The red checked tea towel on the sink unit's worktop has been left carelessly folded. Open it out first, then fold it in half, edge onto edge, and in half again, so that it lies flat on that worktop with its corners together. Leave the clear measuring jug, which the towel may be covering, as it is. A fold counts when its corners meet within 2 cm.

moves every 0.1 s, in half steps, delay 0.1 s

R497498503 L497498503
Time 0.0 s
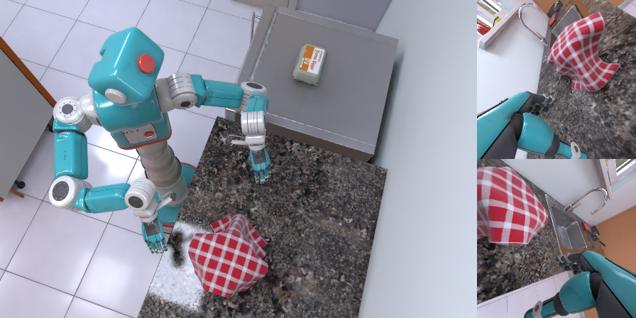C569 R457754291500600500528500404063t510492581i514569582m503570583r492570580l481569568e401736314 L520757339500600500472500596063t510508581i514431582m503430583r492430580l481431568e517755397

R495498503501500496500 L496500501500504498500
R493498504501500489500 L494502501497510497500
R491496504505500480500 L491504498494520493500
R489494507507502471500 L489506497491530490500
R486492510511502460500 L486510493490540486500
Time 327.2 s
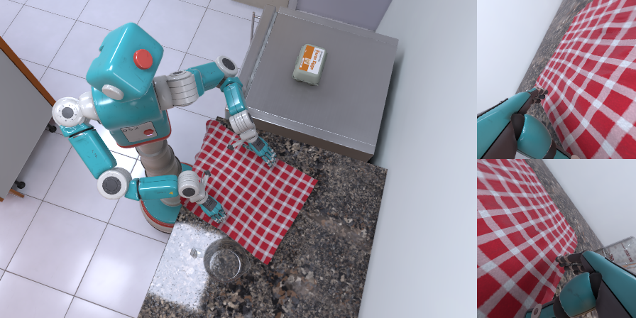C569 R491794317499600501582501443063t510493581i514569582m502570583r492570580l482569567e422754327 L525794365499600501419499558063t510525570i513413570m503412571r492412568l480417554e492764426

hold
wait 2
Lt500499501i500502502m500500501
L497498503t500495505i500507507m500504504r500502502l500500501
Lt501489509i501511509m500508507r500507506l500503504
Lt502486510i500517511m500515510r500514510l501507508
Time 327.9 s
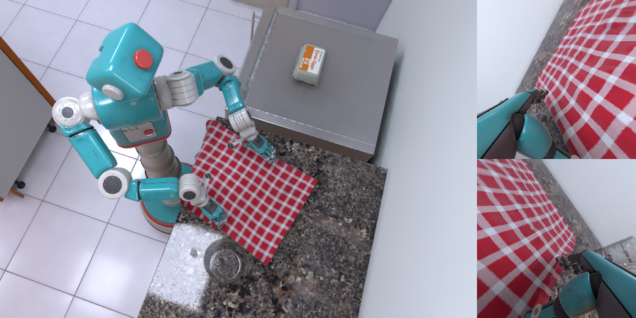C569 R491794316500600500582500443063t510493581i514569582m502570583r492570580l482569567e422754327 L525794365499600500418499557063t510522572i513416573m503414573r492413569l480417554e492764427

Lt501487507i500512507m500511507r500515510l501512511
Lt499492504m500511506r500511506l501509508
Lr500506503
Lr500503501l501503502
R497500503 Lm500501500l501503502
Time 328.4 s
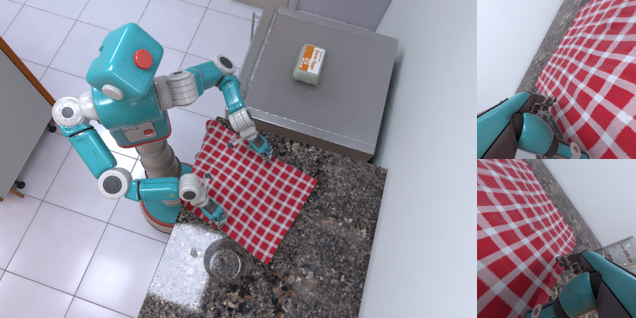C569 R491794316500600500582500443063t510493581i514569582m502570583r492570580l482569567e422754327 L524794365499600500418499557063t510508581i514430582m503430583r492429580l481429566e492764427

R499506502 L496506501499498498500
R499514504 L496514501
R499522504499500498500 L497522503499498498500
R501526504 L495524504497498497500
R501524504498500499500 L495524504497498497500
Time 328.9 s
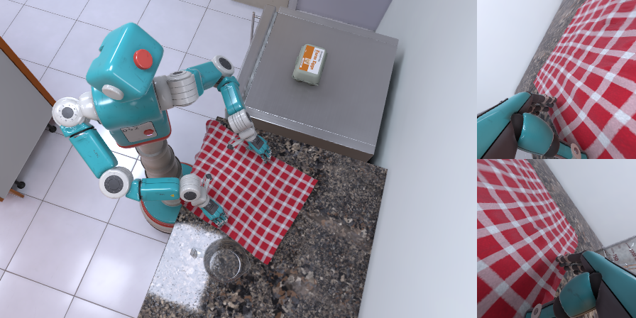C569 R492797316500600500582500443063t510493581i514569582m502570583r492570580l482569567e423756329 L524797366500600500417500556063t510508581i514430582m503430582r492430580l482431568e489766427

R499518504 L495520504499498496500
R499510504499500498500 L496512501499498498500
R499504502
hold
Rm501500500 Lt501500500
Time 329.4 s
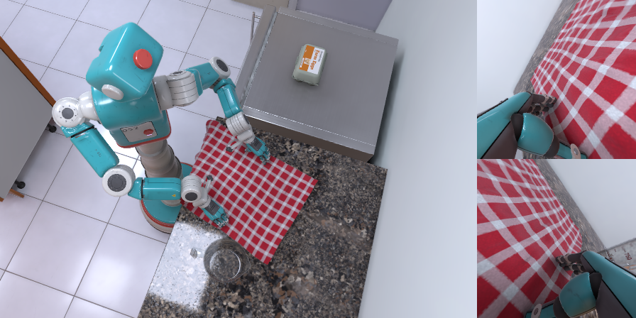C569 R492801317501600499582498443063t510493581i514569582m502570583r492570580l482569567e423757330 L524801366502600499416502555063t509508581i514430582m503430582r492430580l482431568e488767426

hold
Lt502500500
R496502501 L499504502
R496504501
hold
L498504501t502499500
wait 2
Rt499506502i500497501m500494501r500495500l500492504 Lt502493502i500504501m500506501r500505500l500503502
